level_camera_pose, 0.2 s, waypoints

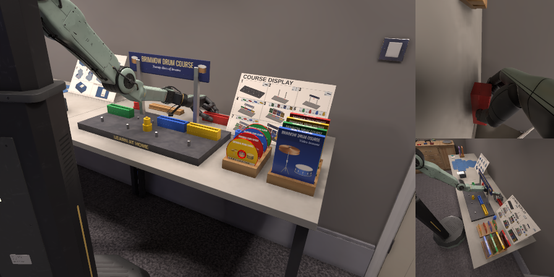R 45 462 1304, 80 52 -31, 46 -18 87, 32, tips 20 31 148, 31 80 150, 8 83 150, -14 49 76. Base. Camera 485, 2 41 91, 100 -4 0
R511615576580552469546482587032t500500500i500500500m500500500r500500500 B500500500

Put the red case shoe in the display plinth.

R511612576580552470545481587017t502519495i499489497m499490497r500500497
